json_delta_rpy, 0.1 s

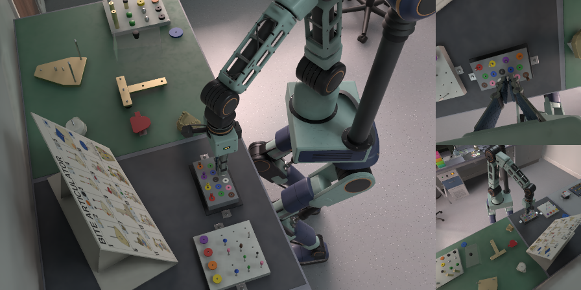R 321 255 61, 0 0 -100, 30 -95 0, 6. Base. Camera 325 976 1138, 0 -60 -80, -100 1 -1

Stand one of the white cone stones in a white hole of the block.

{"arm": {"grip": 0.09}}
